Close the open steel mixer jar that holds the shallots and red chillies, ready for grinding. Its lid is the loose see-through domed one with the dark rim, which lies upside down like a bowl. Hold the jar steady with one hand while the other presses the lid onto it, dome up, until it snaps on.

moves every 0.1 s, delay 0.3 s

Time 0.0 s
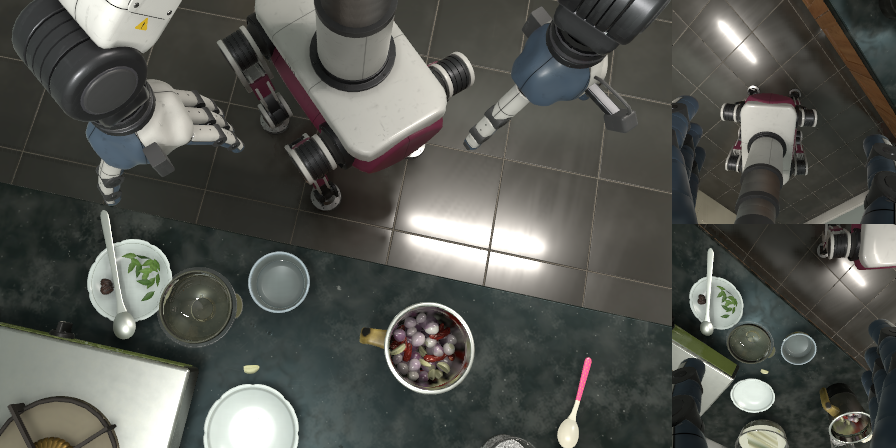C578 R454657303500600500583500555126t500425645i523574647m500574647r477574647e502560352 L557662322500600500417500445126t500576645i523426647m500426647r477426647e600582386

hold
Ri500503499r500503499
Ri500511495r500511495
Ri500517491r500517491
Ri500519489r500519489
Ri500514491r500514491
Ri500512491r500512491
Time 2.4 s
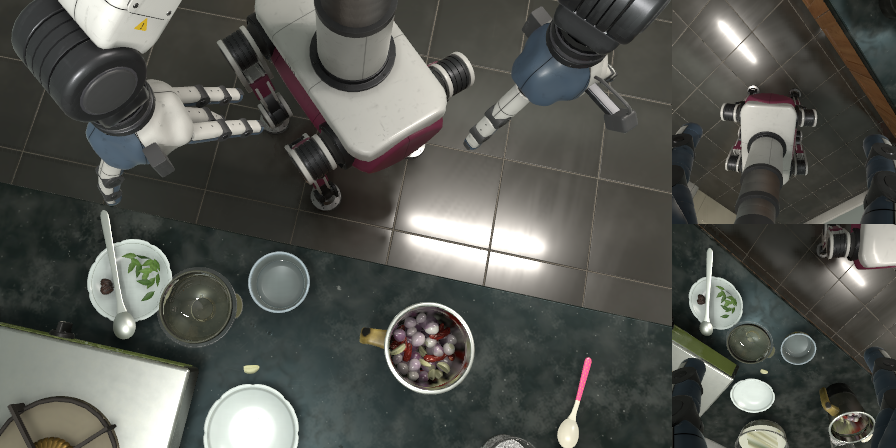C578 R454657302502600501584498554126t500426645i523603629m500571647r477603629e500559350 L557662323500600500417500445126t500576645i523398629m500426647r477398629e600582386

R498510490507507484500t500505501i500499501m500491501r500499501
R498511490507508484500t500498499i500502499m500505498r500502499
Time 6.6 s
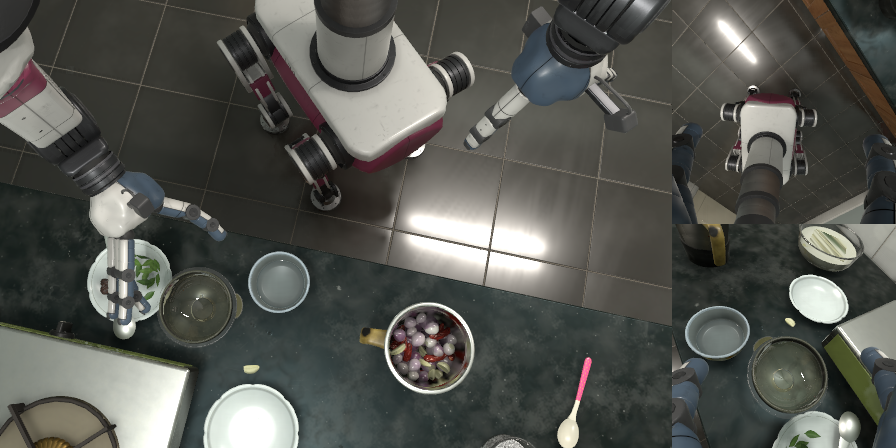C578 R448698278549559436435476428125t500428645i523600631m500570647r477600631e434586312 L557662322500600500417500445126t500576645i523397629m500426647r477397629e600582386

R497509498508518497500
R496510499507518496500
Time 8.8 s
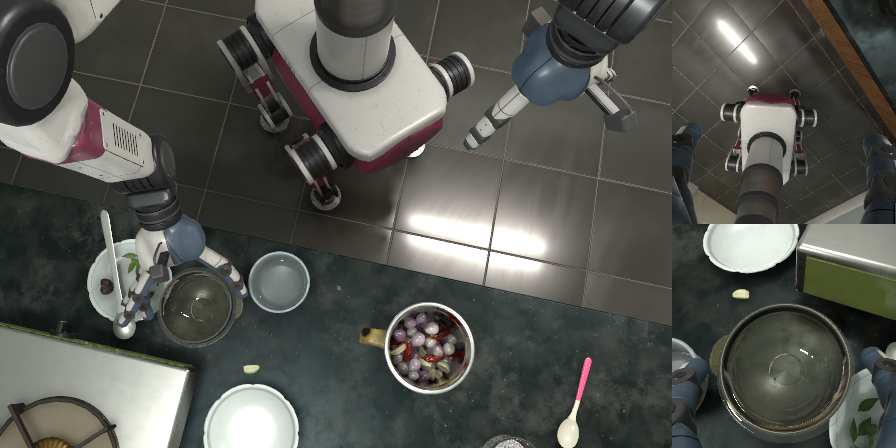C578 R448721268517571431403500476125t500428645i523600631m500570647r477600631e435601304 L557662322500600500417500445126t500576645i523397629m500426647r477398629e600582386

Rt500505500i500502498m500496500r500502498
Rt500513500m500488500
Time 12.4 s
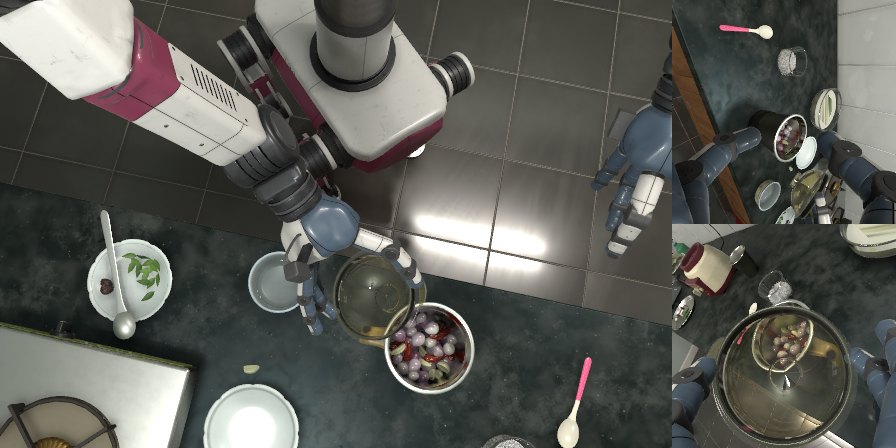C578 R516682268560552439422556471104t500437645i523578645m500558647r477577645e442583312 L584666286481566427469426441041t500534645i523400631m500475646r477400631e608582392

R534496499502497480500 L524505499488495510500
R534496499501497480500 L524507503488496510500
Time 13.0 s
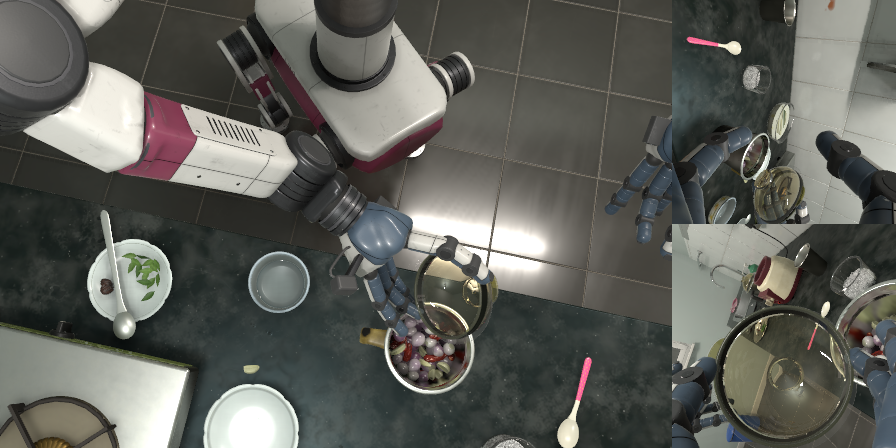C578 R538678268580524445455584471104t500437645i523578645m500558647r477577645e438606301 L598668285477540411492408461052t500535645i523399631m500466647r477399631e605584388

R534497500502497480500 L490506512493502507500e513514501
R532497499501497480500 L467500499497502503500e498504495
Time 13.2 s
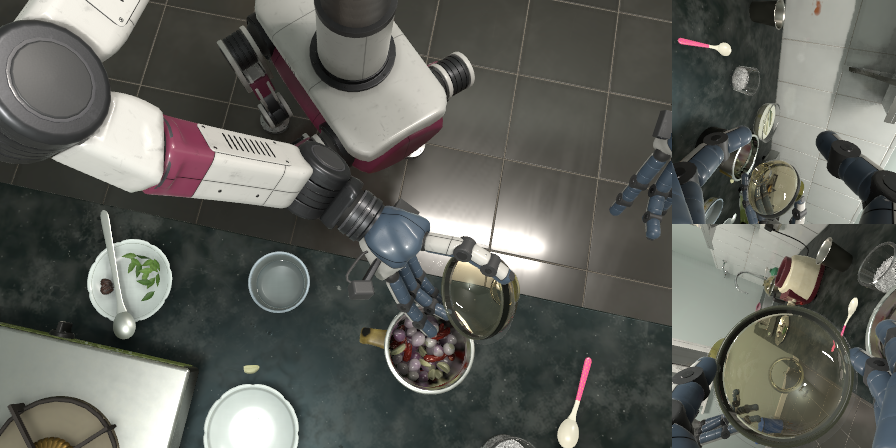C578 R546677268583513446467590472104t500437645i523578645m500558647r477577645e442613298 L602670289475530408500405469052t500535645i523399631m500466647r477399631e612588390

R527498499501498482500 L462497494
R523498500501498486500 L467496494
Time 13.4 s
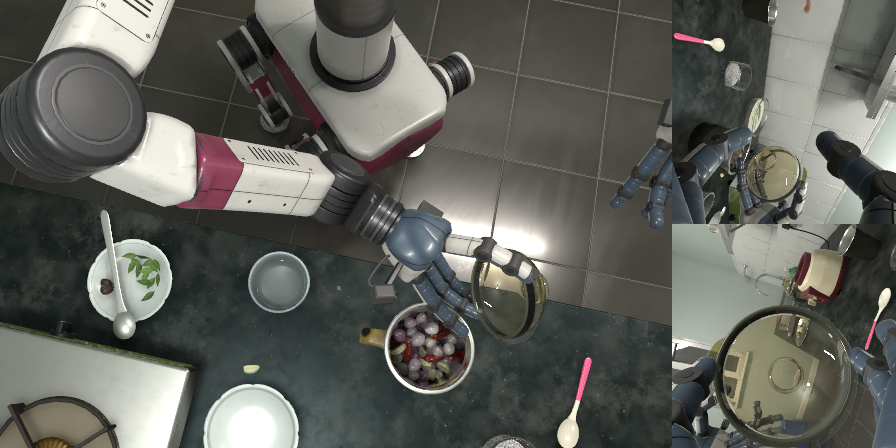C578 R553676269585502448481594473104t500437645i523578645m500558647r477577645e448618296 L601671292472523407505403474052t500535645i523399631m500466647r477399631e615591390

R517499500501499490500 L476497495
R513499500500499492500 L482498496
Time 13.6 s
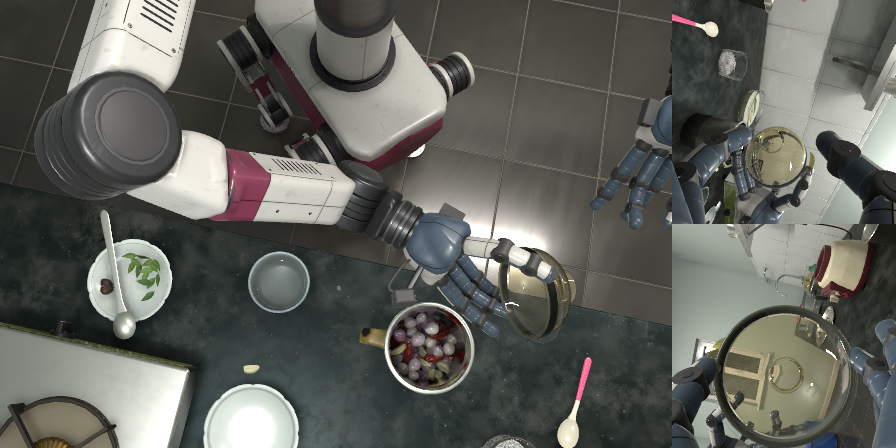C578 R560675269586491449495596474104t500437645i523578645m500558647r477577645e454624295 L593671291471522407506403475052t500535645i523399631m500466647r477399631e612591388

R507499500500500495500 L490499498
R502500500
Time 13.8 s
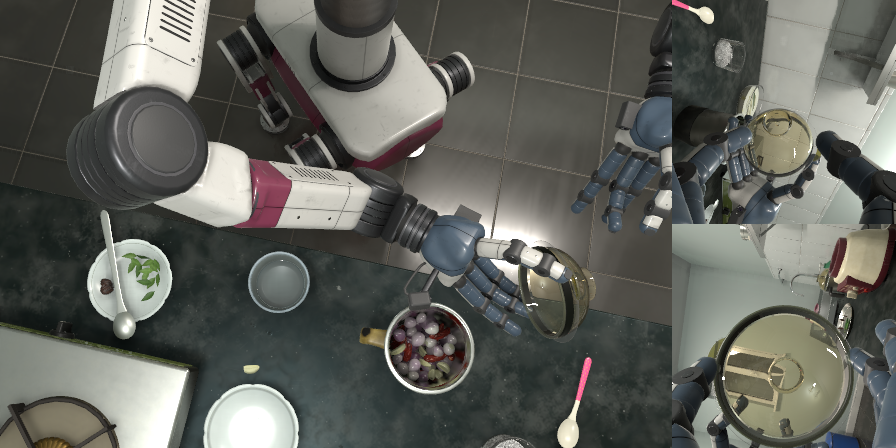C578 R564675269586485450502597475104t500437645i523578645m500558647r477577645e458627294 L588670290471523407506403475052t500535645i523399631m500466647r477399631e609590387

hold
L500500500
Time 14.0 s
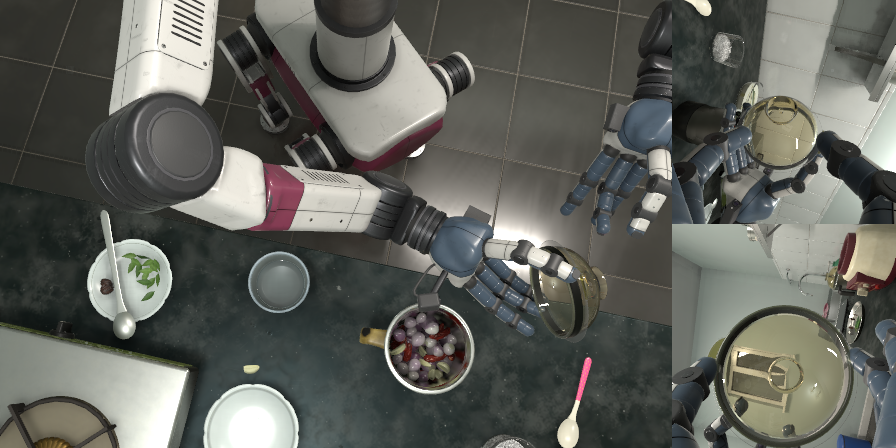C578 R566674269585481451506597475104t500437645i523578645m500558647r477577645e460629294 L585670289471523407506403475052t500535645i523399631m500466647r477399631e608589386

hold
hold
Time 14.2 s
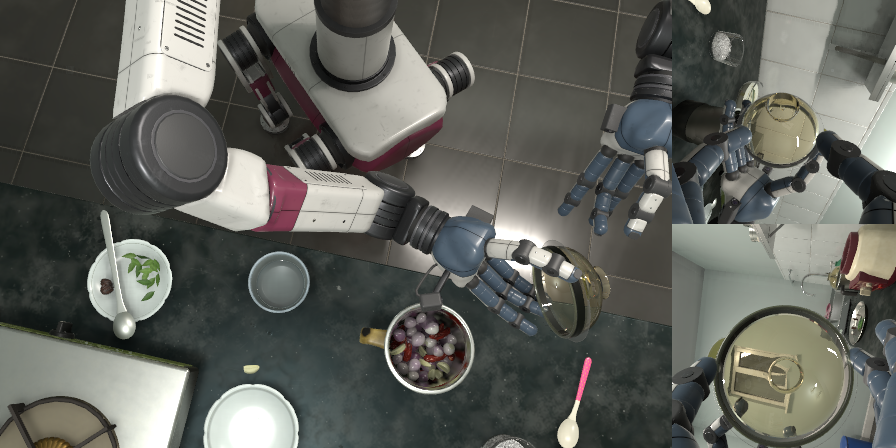C578 R565674269585481450507597475104t500437645i523578645m500558647r477577645e460629294 L585670289471523407506403475052t500535645i523399631m500466647r477399631e608589386

L497502491
L493504482
L490506475
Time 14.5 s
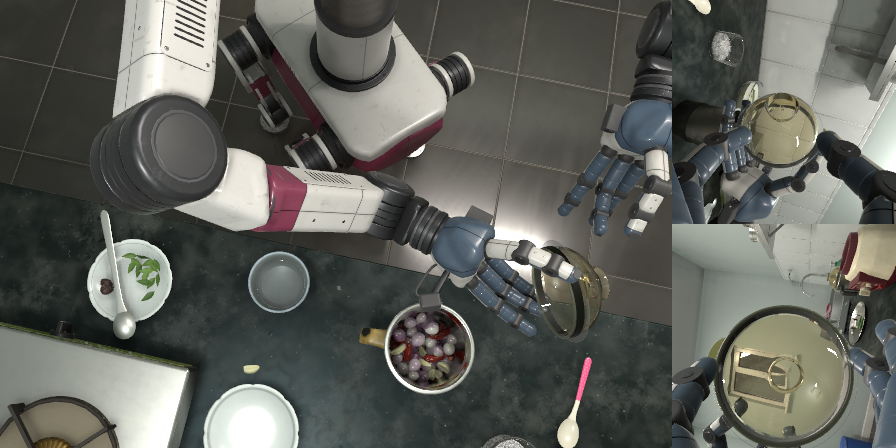C578 R565675269585481450506597475104t500437645i523578645m500558647r477577645e460629294 L585670289471523407506403475052t500535645i523399631m500466647r477399631e608589386

L491506474
L492506478
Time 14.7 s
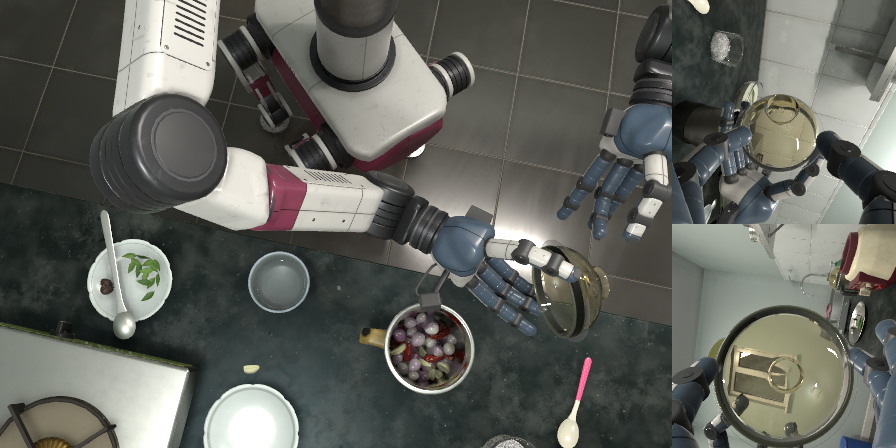C578 R565674269585481450506597475104t500437645i523578645m500558647r477577645e460629294 L584671285471523407506403475052t500535645i523399631m500466647r477399631e607591384

L494504482
L496503487500499500500
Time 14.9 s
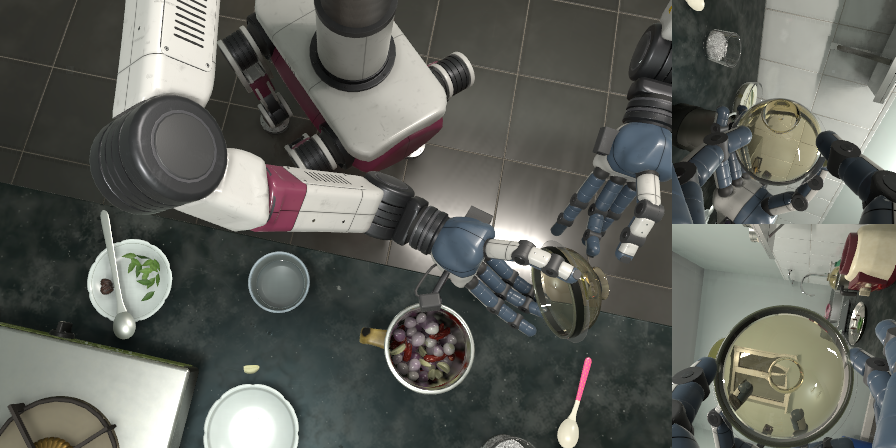C578 R565675269585481450506597475104t500437645i523578645m500558647r477577645e460629294 L582672280470523407506403475052t500535645i523399631m500466647r477399631e605595381

L497502491
L498501495
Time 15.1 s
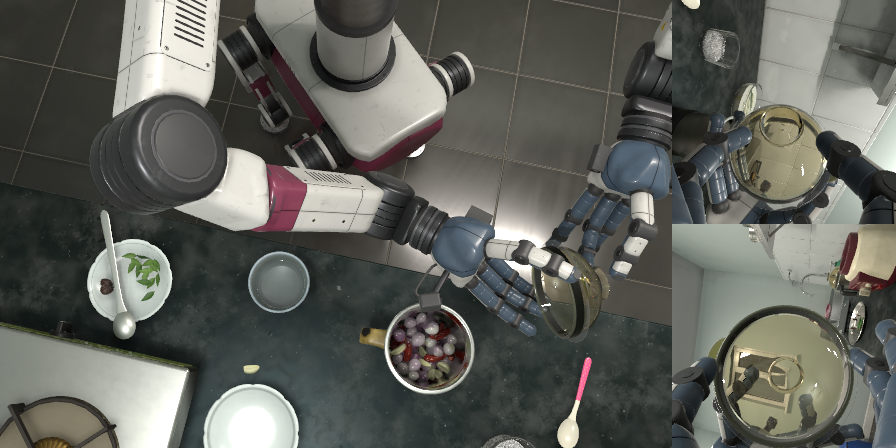C578 R565675269585481450506597475104t500437645i523578645m500558647r477577645e460629294 L581673276470523407506403475052t500535645i523399631m500466647r477399631e603597378

hold
hold
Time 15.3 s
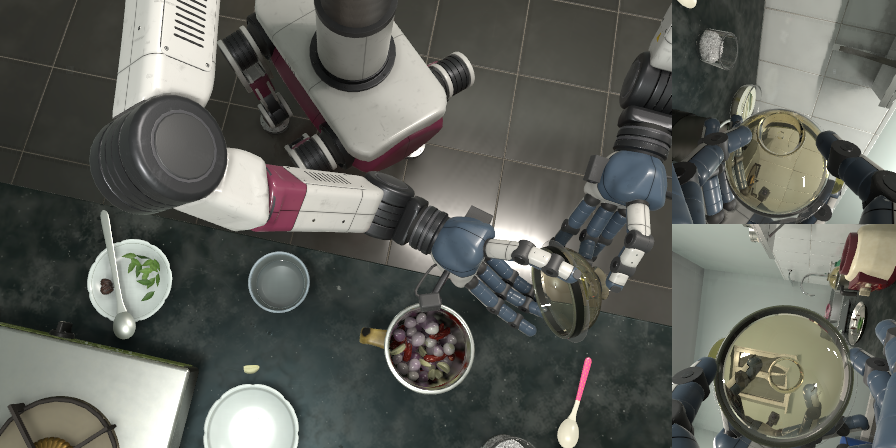C578 R565675269585481450506597475104t500437645i523578645m500558647r477577645e460629294 L580673274471523407506403475052t500535645i523399631m500466647r477399631e602598377

Lt500496500i500498498m500504500r500498498
Lt500488500m500512500
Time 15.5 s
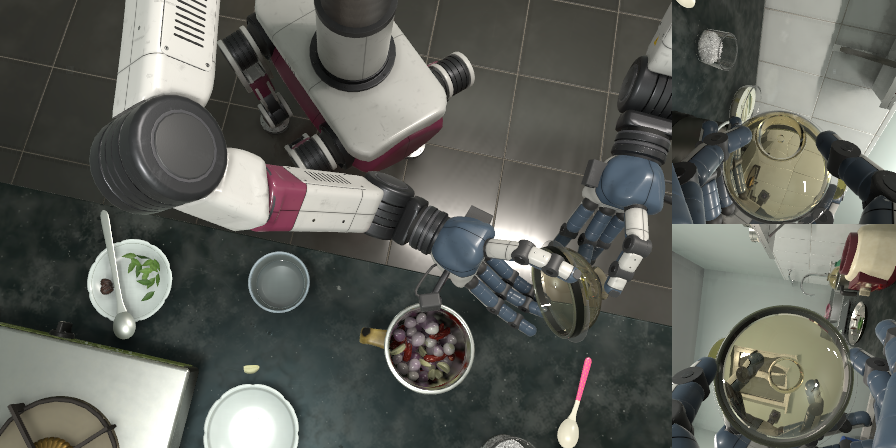C578 R565675269585481450506597475104t500437645i523578645m500558647r477577645e460629294 L580673273471523407506403475052t500535645i523399631m500466647r477399631e602598377

Lm500512500
Lt500488500m500512500
Lt500499499i500498498m500504498r500498498
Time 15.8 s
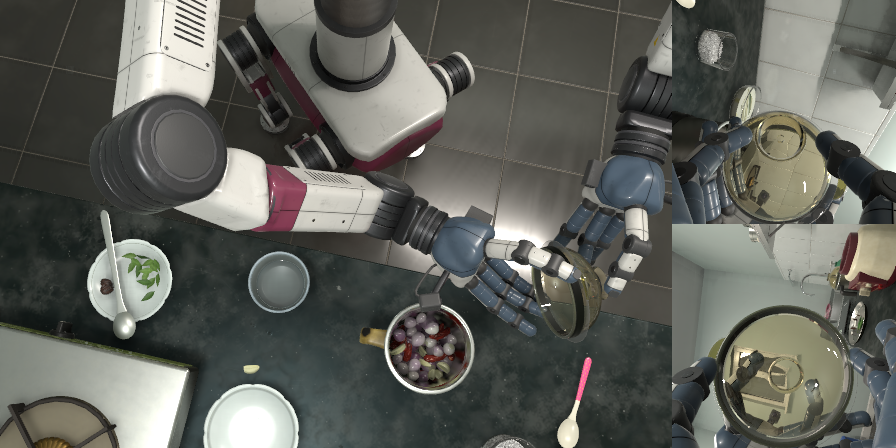C578 R565675269585481450506597475104t500437645i523578645m500558647r477577645e460629294 L580673273471523407506403475046t500533645i523399631m500469647r477399631e602598377

Lt500493497i500501500m500517494r500501500
Lt500484493i500503503m500531486r500503503
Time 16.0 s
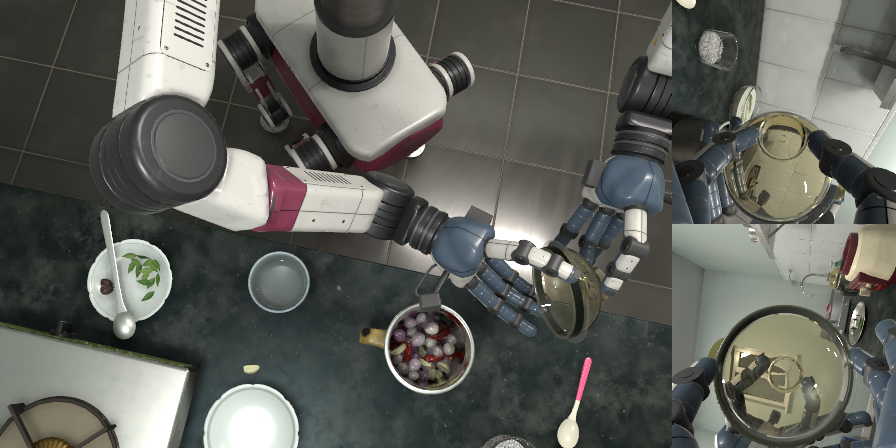C578 R565674269585481450506597475104t500437645i523578645m500558647r477577645e460629294 L580674273471523407506403475036t500526645i523400631m500473648r477400631e602598377

Lt500477490i500505504m500538481r500505504
Lt500478491i500506504m500537482r500506504
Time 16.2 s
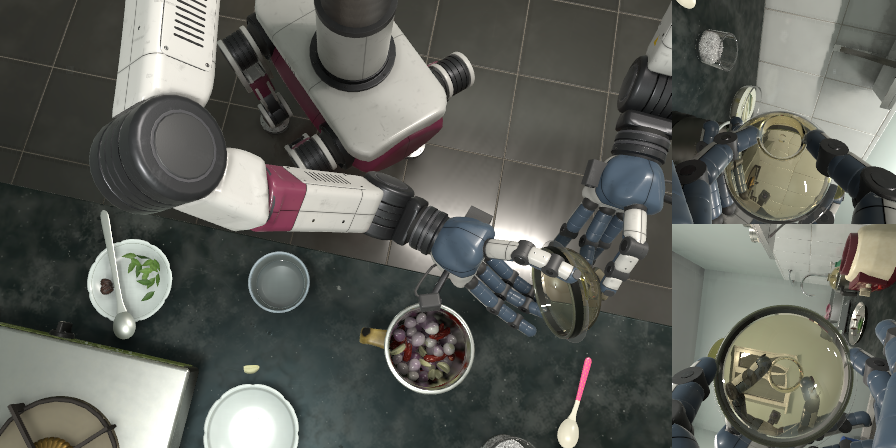C578 R565674269585481450506597475104t500436645i523578645m500558647r477577645e460629294 L580674273471523407506403475035t500526645i523400632m500473647r477400632e602598377

Lt500476491i500506504m500539482r500506504
Lt500477491i500507504r500507504
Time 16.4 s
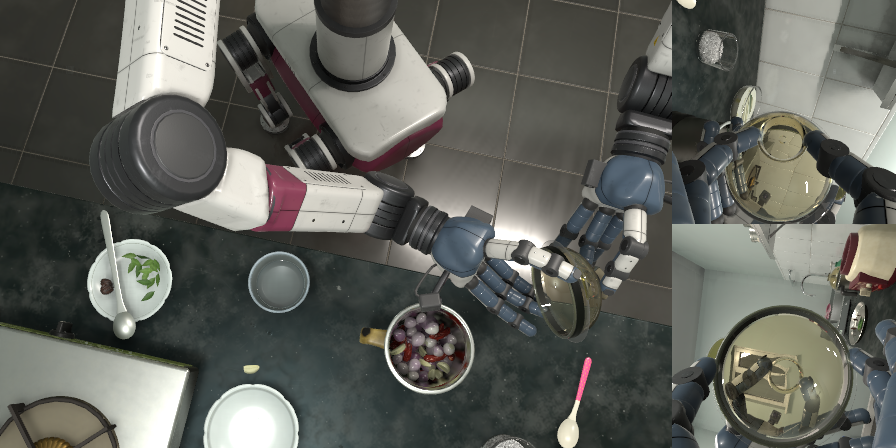C578 R565674269585481450506597475104t500436645i523578645m500558647r477577645e460629294 L580674273471523407505403475033t500525644i523404635m500474646r477404635e602598377

Li500507504r500507504
Li500507504r500507504
Li500507504r500507504
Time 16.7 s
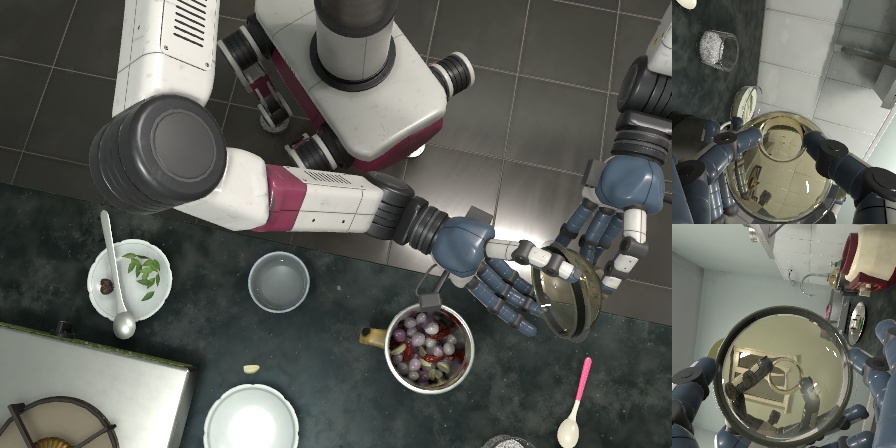C578 R565674269585481450506597475104t500436645i523578645m500558647r477577645e460629294 L580674273471523407505403474032t500524644i523408638m500474646r477408638e602598377

Li500507504r500507504
Rt500510502m500486501
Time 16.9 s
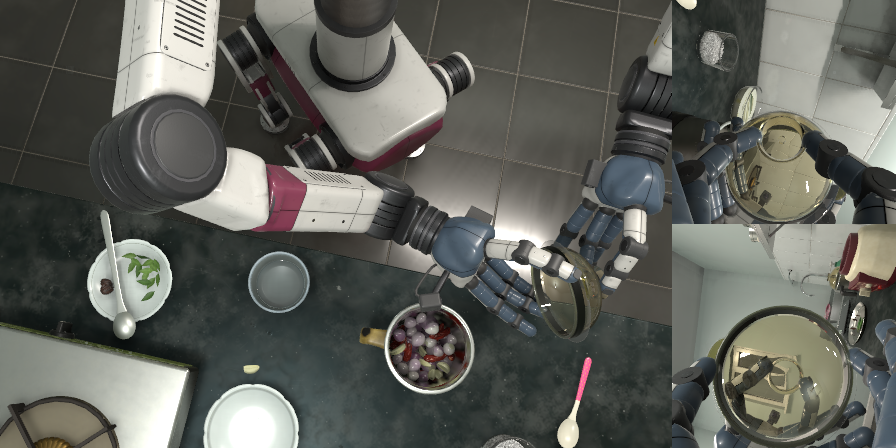C578 R565674269585482450506597475104t500436645i523578645m500558647r477577645e460629294 L580674273471523407505403474032t500524644i523413640m500474646r477413640e602598377

Rt500501500m500500501
Rt500498500m500502500
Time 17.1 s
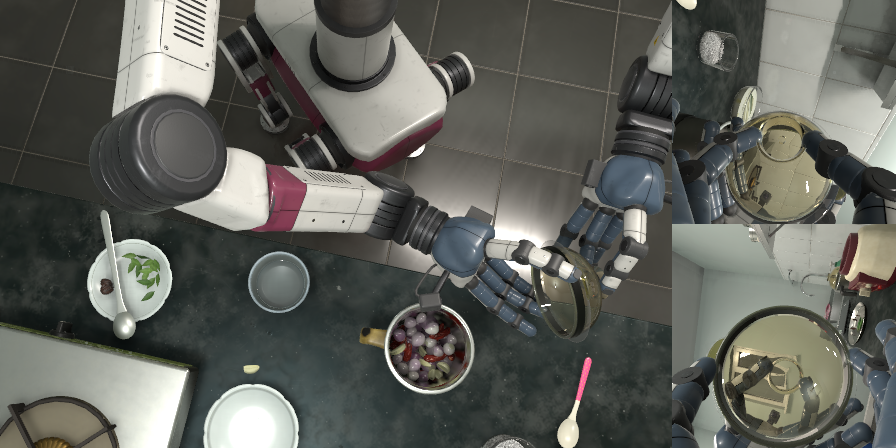C578 R565674269585482450506597475104t500436645i523578645m500558647r477577645e460629294 L580674273471523407505403474032t500524644i523416642m500474646r477416642e602598377

Rt500497500m500503500
Rt500496500m500504500
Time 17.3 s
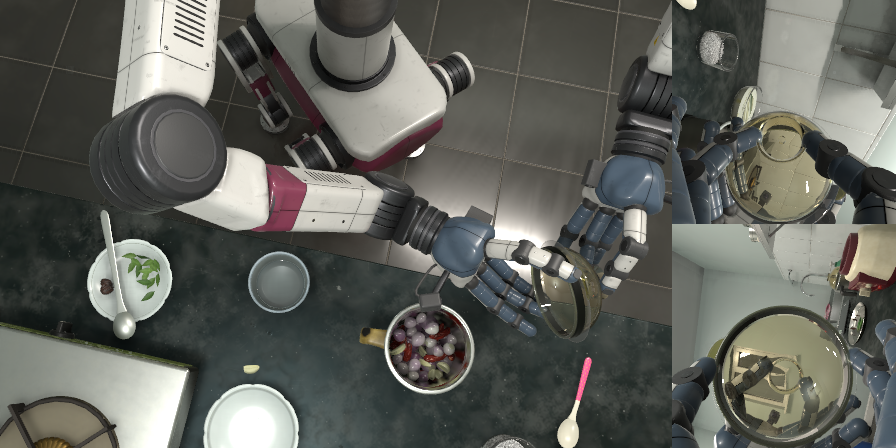C578 R565674269585482450506597475104t500436645i523578645m500558647r477577645e460629294 L580674273471523407505403474032t500524644i523420644m500474646r477420644e602598377

Rt500492501i500507497m500511500r500507497
Rt500492500i500514493m500513499r500516492
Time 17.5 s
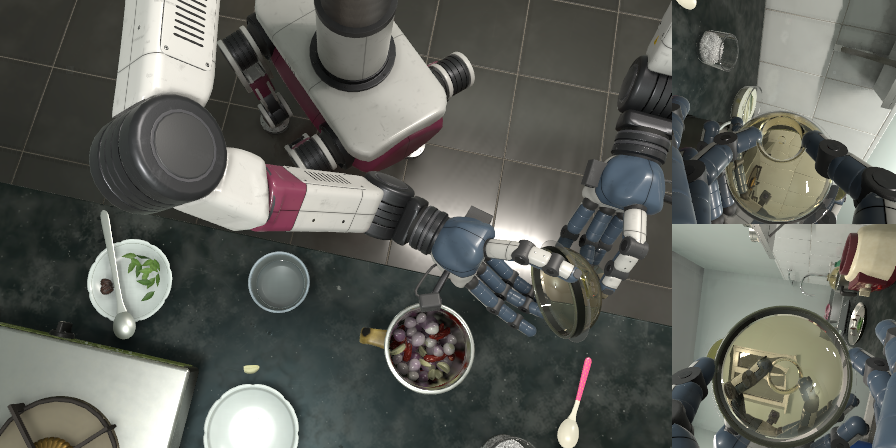C578 R565674269585482450506597475107t500434645i523578645m500559647r477577645e460629294 L580673273471523407505403475032t500524644i523420645m500474646r477420645e602598377

Rt500495500i500514492m500508499r500515492 Lt500480493i500502500m500536484r500502500
Rt500501500i500516489m500502500r500516490 Lt500486496i500503501m500528490r500503501
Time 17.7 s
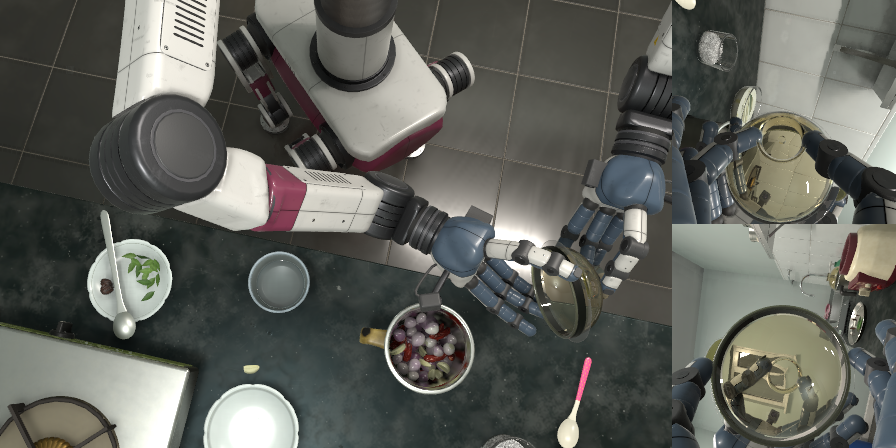C578 R565675269585482450506597475113t500432645i523578645m500562647r477577645e460629294 L580673273471523407505403475032t500524644i523420645m500474646r477420645e602598377

Rr500512491 Lt500492498i500503501m500519494r500503501
R496500500i500509493r500509493 Lt500491498
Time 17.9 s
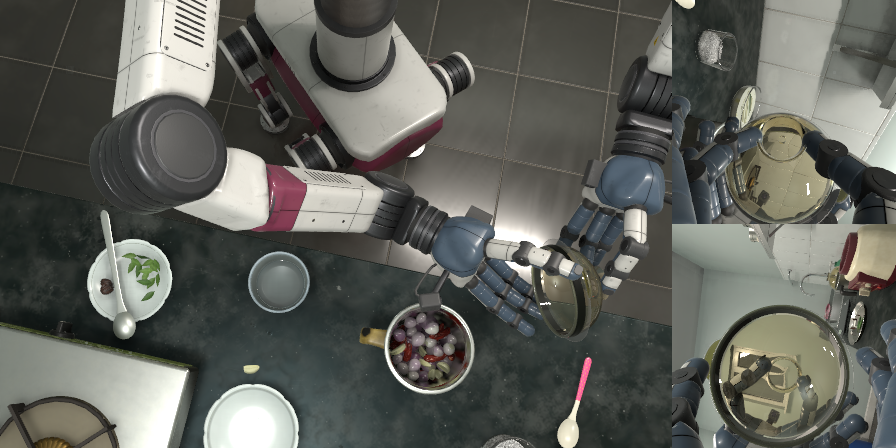C578 R565675269585482450506597475126t500426645i523587641m500571647r477587641e460629294 L580673273471523407506403475032t500524644i523420645m500475646r477420645e602598377

R490500500i500505496
R481501502i500503497r500503498 Li500499500r500499500
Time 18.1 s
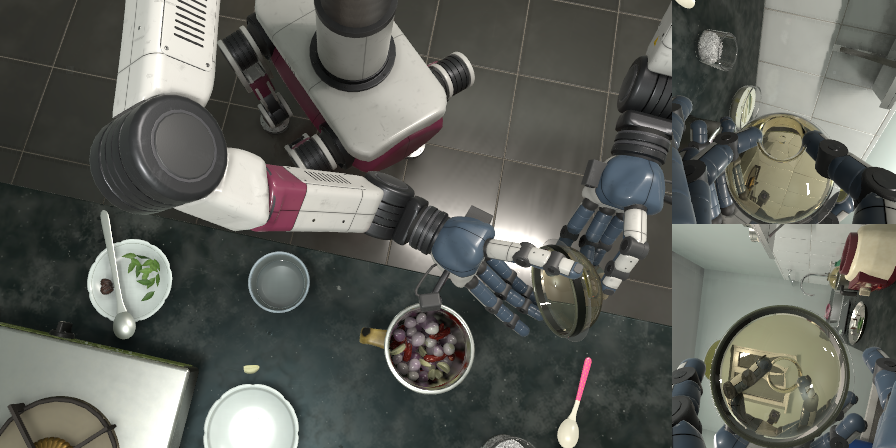C578 R565675269585481450506597475126t500426645i523595635m500572646r477595635e460629294 L580673273471523407506403475032t500525644i523423645m500475646r477423645e602598377

R474503507i500502498
R468505512
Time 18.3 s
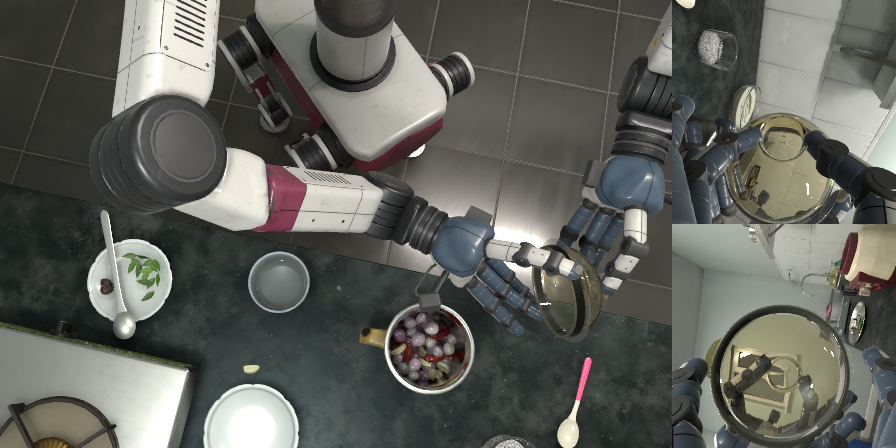C578 R564675269585481450506597475126t500427645i523600632m500571647r477600631e458629294 L580673273471523407506403475033t500526644i523423646m500475646r477423646e602598377

R465507517
R468506518r500502498
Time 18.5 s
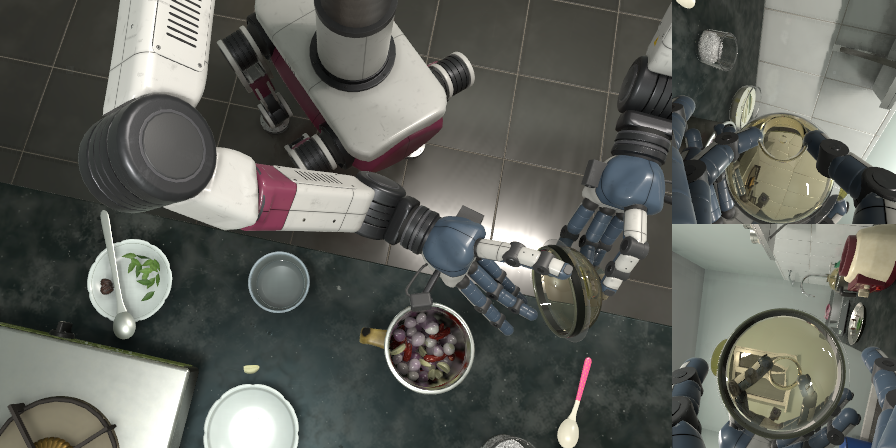C578 R560675269585482450506597475126t500428645i523601630m500571647r477603629e453629294 L580673273471523407506403475033t500526644i523423646m500475646r477423646e602598377

R473506516r500502498
R482504511
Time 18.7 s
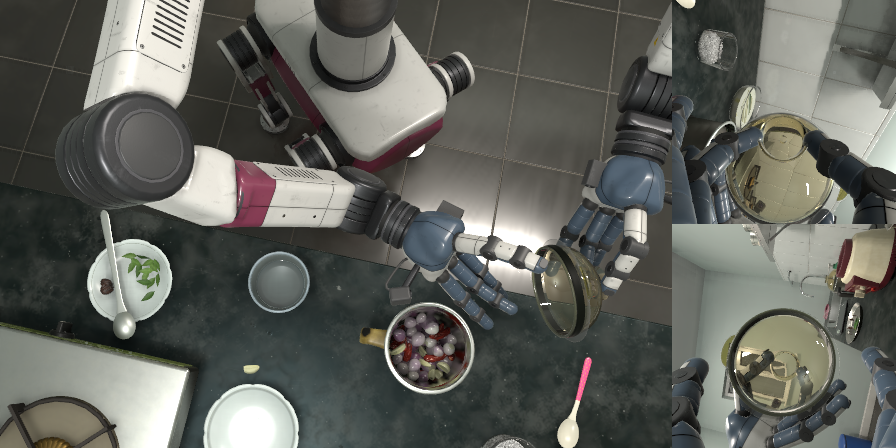C578 R553676272585482450506597475126t500428645i523602629m500571647r477601630e447629295 L580673273471523407506403475033t500526644i523422645m500475646r477422645e602598377

R492502505
hold
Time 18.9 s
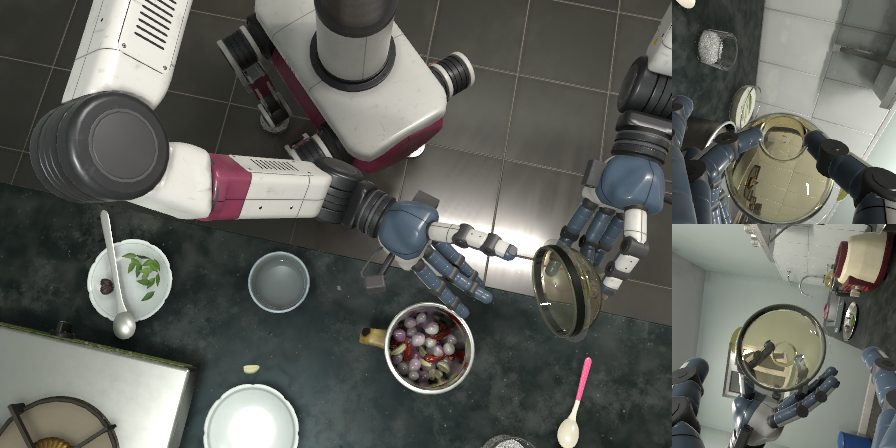C578 R546678276585482450506597475126t500428645i523602629m500571647r477601631e442630296 L580673273471523407506403475033t500526644i523422645m500475646r477422645e602598377

hold
hold
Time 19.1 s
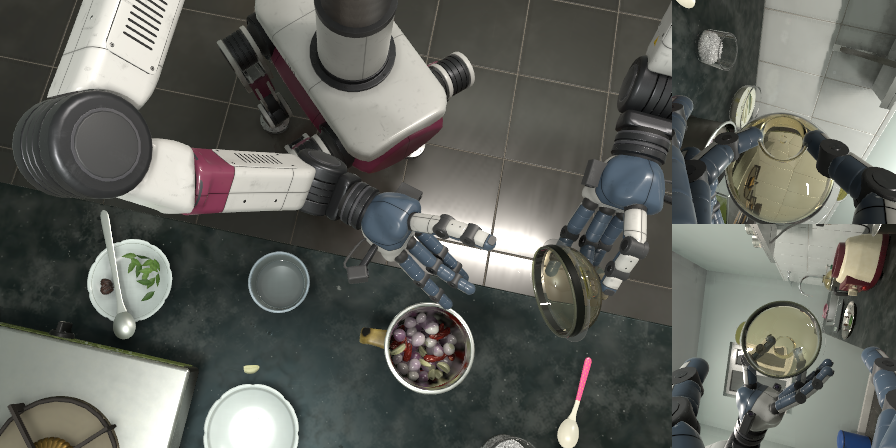C578 R543678278585482450506597475126t500428645i523602629m500571647r477601631e441630297 L580673273471523407506403475033t500526644i523422645m500475646r477422645e602598377

Rt500499500i500496503r500499501
Rt500498500i500488510m500501500r500490508
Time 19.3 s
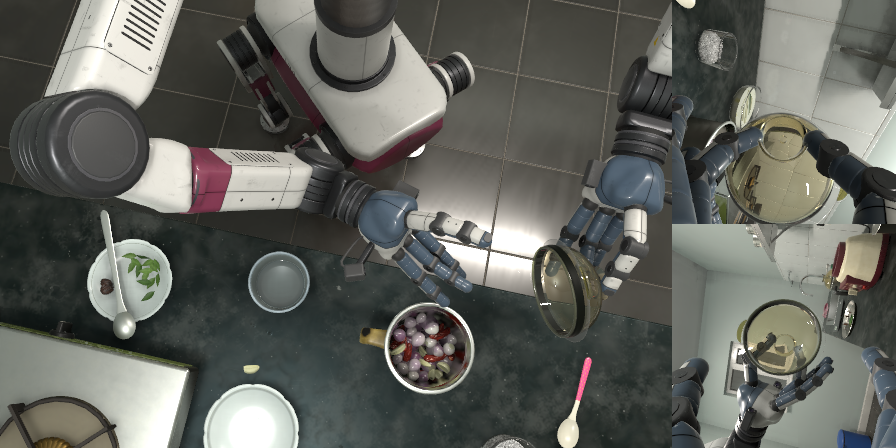C578 R543678278585481450506597475126t500428645i523602629m500571647r477601631e441630297 L580673273471523407506403475033t500526644i523422645m500475646r477422645e602598377

Rt500497500i500478515m500502500r500484511
Ri500476515m500503500r500479513
hold
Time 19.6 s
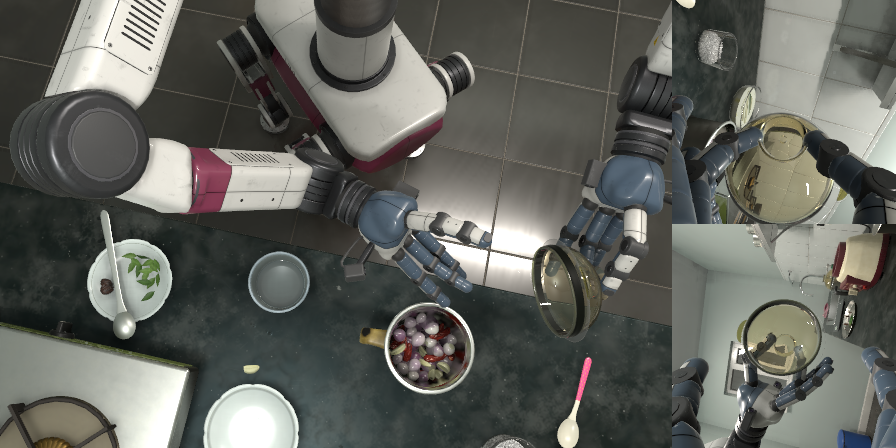C578 R543678278585481450506597475126t500427645i523599632m500571647r477599633e441630297 L580673273471523407506403475033t500526644i523422645m500475646r477422645e602598377

Ri500490504r500488505
hold
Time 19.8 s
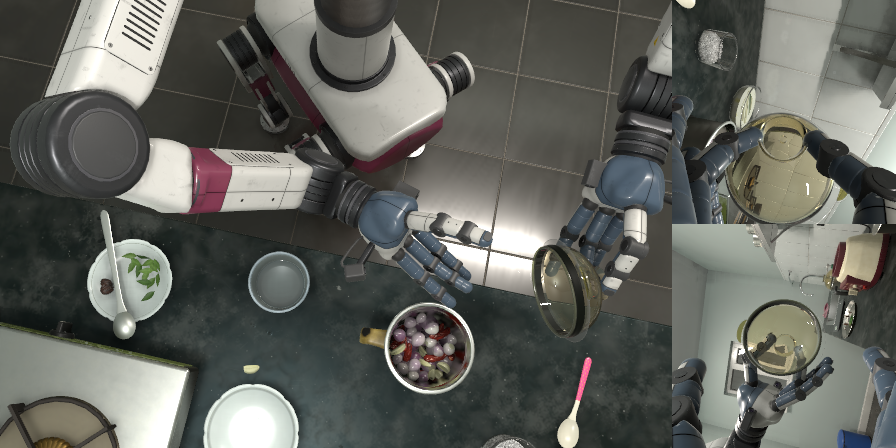C578 R543678278585481450506597475126t500425645i523584642m500573647r477586641e441630297 L580673273471523407506403475033t500526644i523422645m500475646r477422645e602598377

hold
R496500499498499502500t500504500i500495500m500495500r500494501 L499500501499501498500
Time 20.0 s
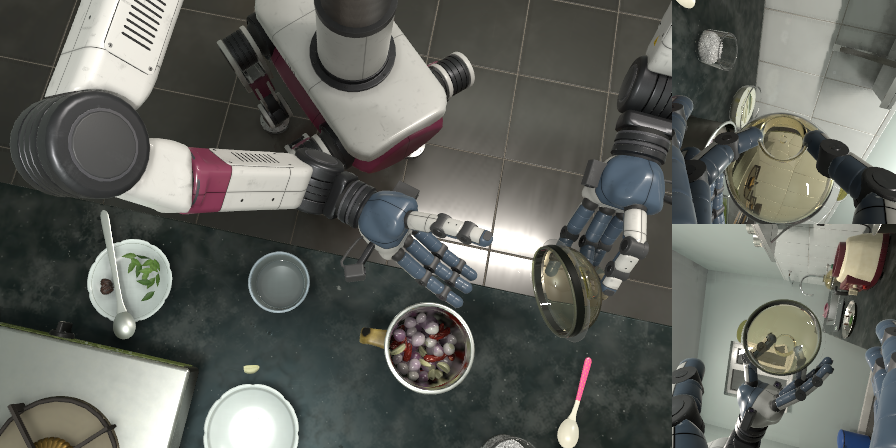C578 R543678278585481450506597475126t500424645i523576646m500574647r477578645e441630297 L580673273471523407506403475033t500526644i523422645m500475646r477422645e602598377

R491499497495498504500t500512500i500488500m500488500r500487500 L498500501498503496500
R487499496492498506500i500488500 L496500502498504493500
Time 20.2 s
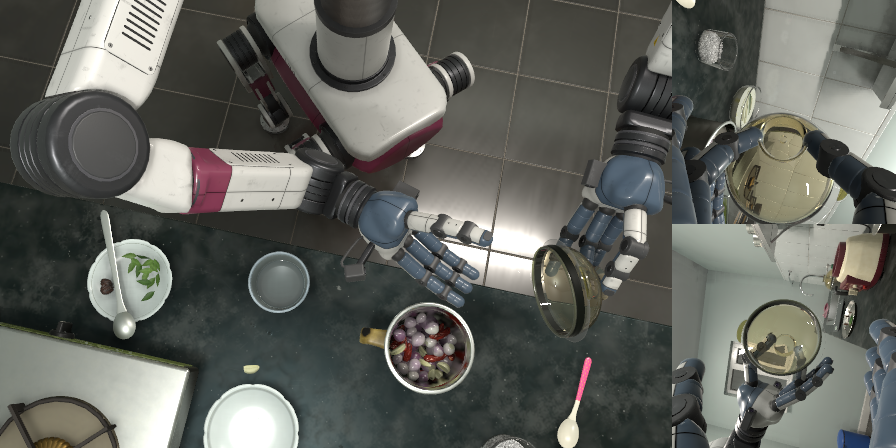C578 R543678278585481450506597475126t500424645i523574647m500574647r477575646e441630297 L580673273471523407506403475033t500526644i523422645m500475646r477422645e602598377

R484498495490497507500t500510499i500489499m500490499r500489499 L495500503497506490500
R482498493489496508500t500507499i500489499m500490499r500489499 L493500503495507487500
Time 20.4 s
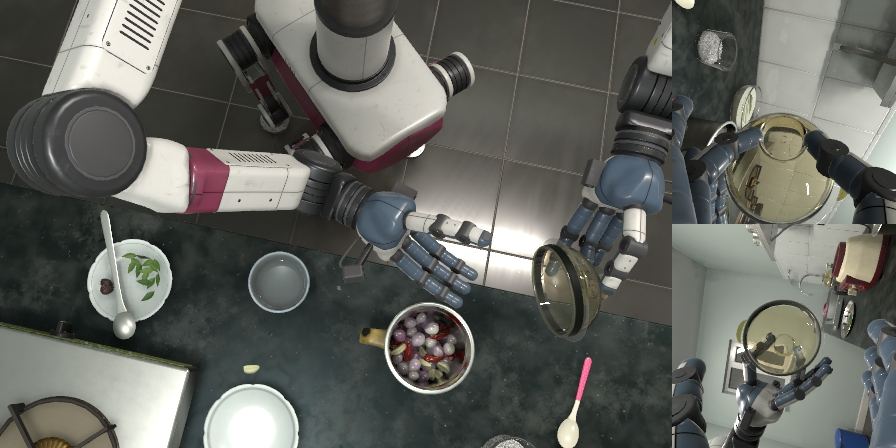C578 R541678277586482452504596472123t500429646i523569647m500569647r477569647e439629297 L579673273470522407503403476033t500526644i523422645m500475646r477422645e602598377

R481498493488496508500t500506499i500489500m500489500r500488500 L491500504494508485500e487496496
R481498493488496508500t500506499i500488500m500488500r500487500 L491501504495509484500t500486496m500522493
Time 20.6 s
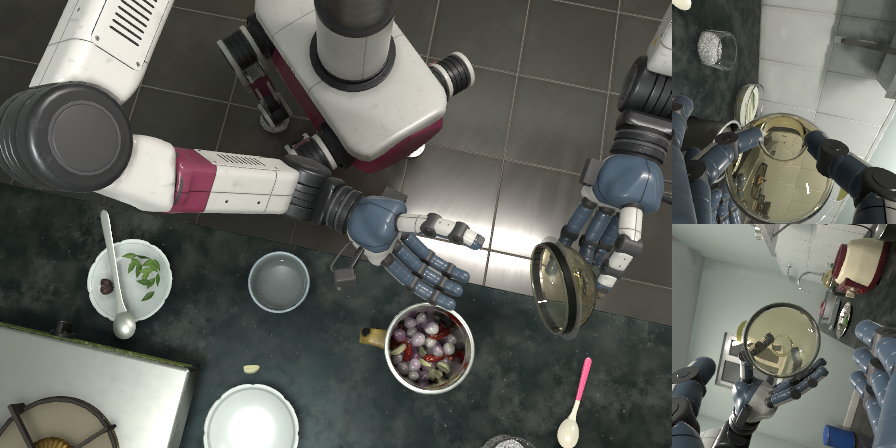C578 R538678276588483455500594465108t500436646i523561647m500562647r477561647e435627298 L578674274468523408495403478033t500526644i523422645m500475646r477422645e601598377

R480498493488496508500t500507499i500487500m500487500r500487500 L491500504495509484500t500484494m500526490
R481497493488496508500t500508500i500488500m500488500r500487500 L492499504494509484500t500481493m500530488
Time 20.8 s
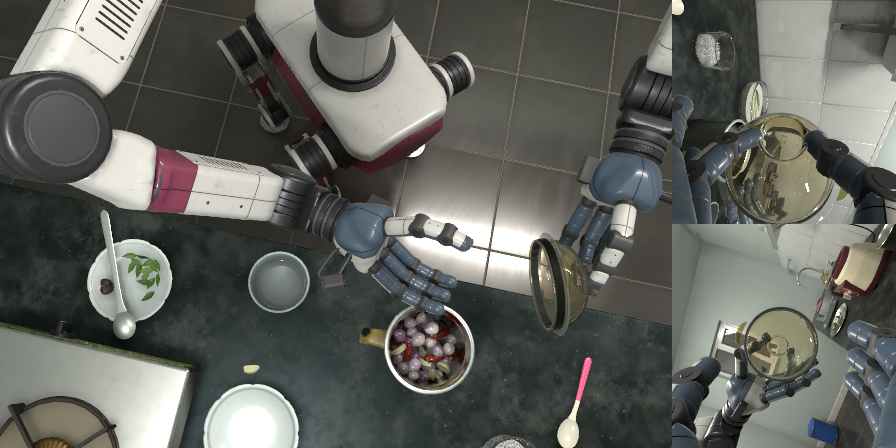C578 R534678275590485459496590457098t500439645i523554646m500555646r477554646e431625300 L577674275465523409483403483033t500526644i523422645m500475646r477422645e598597376

R481498493488496508500t500509500i500488500m500488500r500488500 L491500504494509484500t500479492m500533486
R481498493488496509500t500510500i500489500m500488500r500489500 L491500504495509484500t500477491m500537483
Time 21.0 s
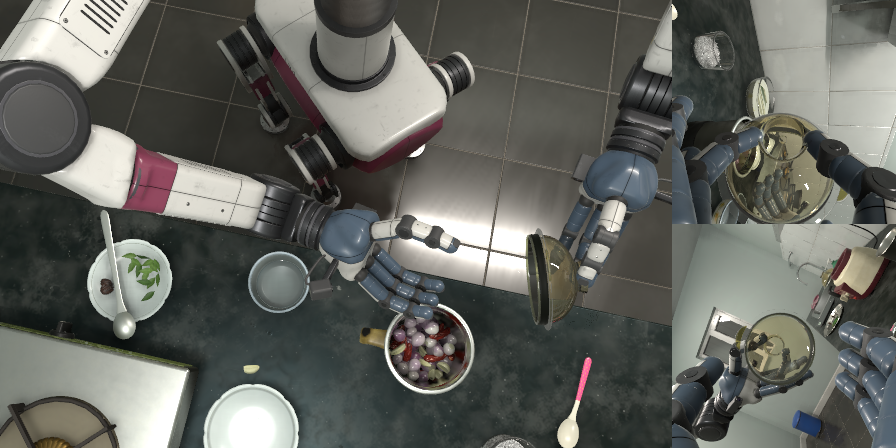C578 R530677273592486463492585449088t500443645i523547646m500548647r477547646e427623302 L574674275462524411470405487033t500525644i523422645m500475646r477422645e596596375

R481498493488496509500t500510500i500495500m500495500r500495500 L491500503495509484500t500476490m500538482
R481497493488496508500t500511500i500495500m500495500r500496500 L491500504495509484500e498496501
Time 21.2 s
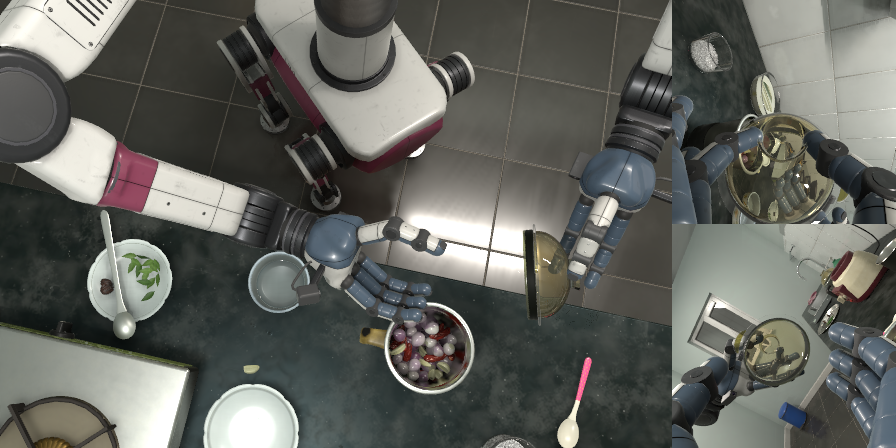C578 R526677272594489467489580441077t500447645i523540646m500541647r477539646e423621304 L573674277459525412458409494032t500525644i523422645m500475646r477422645e594595375

R482498492488496508500t500511500m500497500 L492500504494509484500e500496502
R484501493488496508500t500511500 L492500504494509484500e493495500
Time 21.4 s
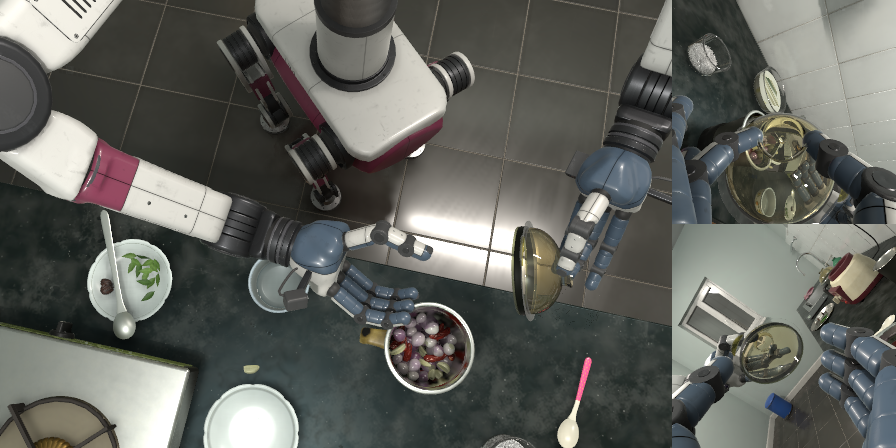C578 R522676271595492470485573434066t500452645i523535646m500535647r477534646e420619306 L571674277456527414448415500032t500525644i523422645m500475646r477422645e591594374

R485504493488496508500t500503500i500497500m500497500r500497500 L491500504495509484500e496495501
R486506492488496508500t500502500i500499500m500499500r500499500 L491499503495509484500e501495503
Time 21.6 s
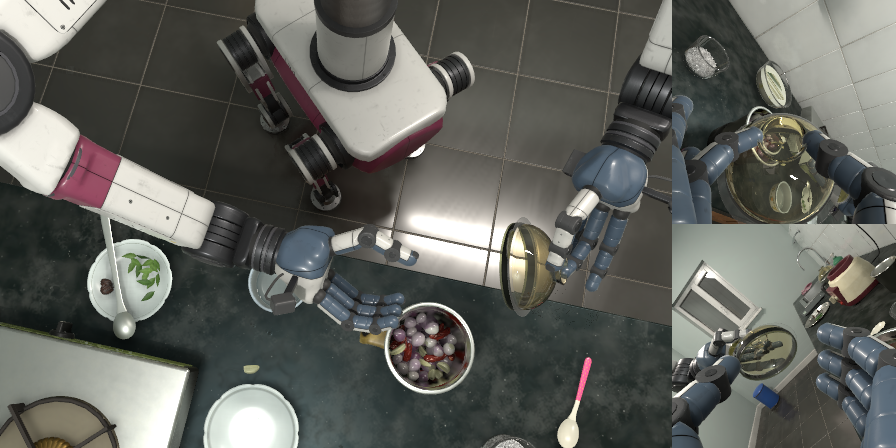C578 R518676269596495474483566427059t500458645i523533646m500534647r477533646e417617308 L569674278454529416438422507032t500524644i523422645m500475646r477422645e591593374

R488507492488496508500t500503500i500498500m500498500r500499500 L492499504494509484500e498495502
R489508492488496509500t500509498i500496499m500496499r500496499 L492500504494509484500e500495503
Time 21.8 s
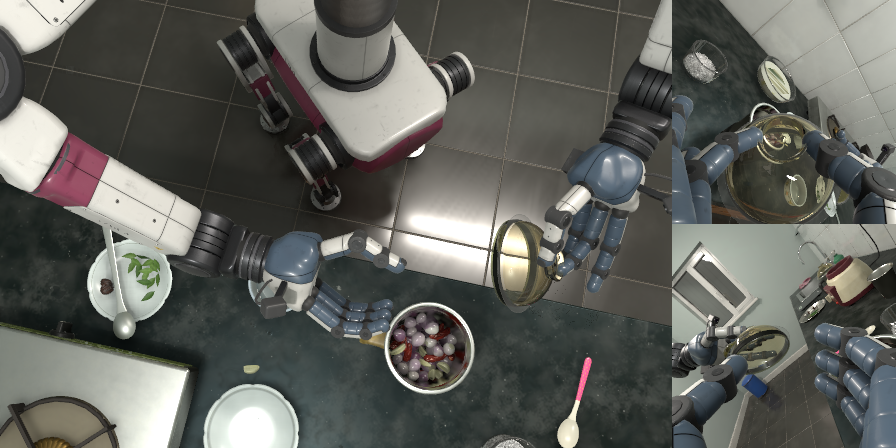C578 R514677268597498477482558421052t500463645i523532647m500533647r477532646e417616309 L567674279452531418430430514032t500524644i523422645m500475646r477422645e590592374

R488508492488496509500t500502500i500499500m500499500r500499500 L490500504495509484500e499495503
R488508492488497508500t500502500i500501500m500501500r500501500 L491500504495509484500e497494503
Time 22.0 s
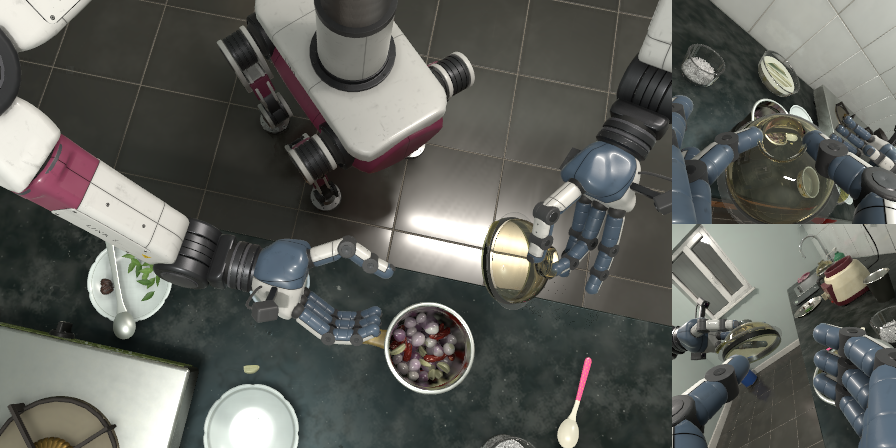C578 R512679266598502480481550415052t500463645i523532647m500532647r477532646e417615309 L565674280451534420423440522032t500524644i523422645m500475646r477422645e590591375

R488508493488497508500t500499501 L491500504495509484500e501494504
R488507492488496508500 L491499504495509484500
